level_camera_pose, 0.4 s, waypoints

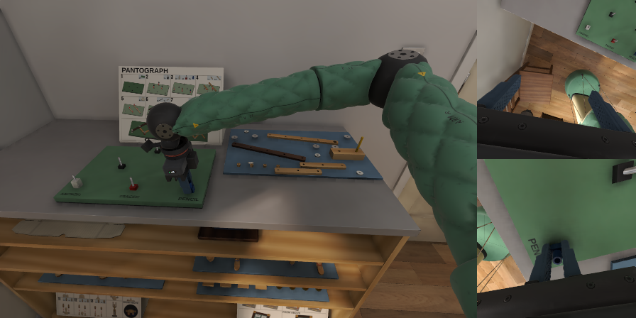R -143 427 482, 9 99 7, 5 -8 100, 17. L -589 -20 336, 0 100 0, 99 0 11, 110. Base. Head -6 34. Camera 465, 0 57 82, 100 0 0
R464607371509599507505492600017 L353495334500600500599500511110 B500500500 E500500

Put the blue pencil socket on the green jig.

R465608371500600500506500600000
